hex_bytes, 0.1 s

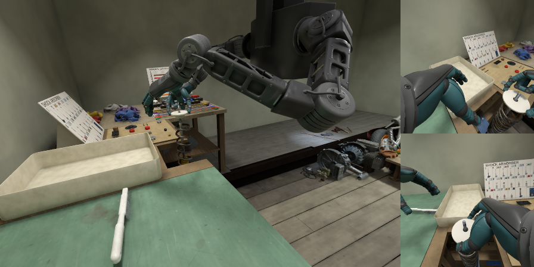R -101 182 778, 7 79 -61, -99 0 -12, 43, tips 16 7 124, 14 85 125, 6 45 63, -10 43 56. L -122 130 628, -3 87 50, 100 1 4, 91, tips 15 6 124, 21 -99 125, 4 -100 125, -13 -99 121. Base. Camera 1182, -2 35 94, 100 7 0

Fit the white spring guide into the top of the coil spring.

7DF80A837800800800B418008008008008008008008008008008008008008008008008008000E5800800800800800800800800800800800800800800800
